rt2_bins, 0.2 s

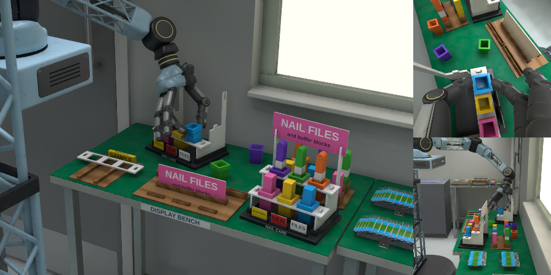R 664 -39 893, -18 -54 -82, -92 39 -6, 37, tips 0 -31 176, 30 96 176, 0 29 178, -30 95 176. Camera -756 -957 1605, 78 48 -41, 53 -85 2

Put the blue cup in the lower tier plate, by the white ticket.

0 130 126 121 138 135 128 218 128 128 128 128 128 128 128 128 128 128 128 128
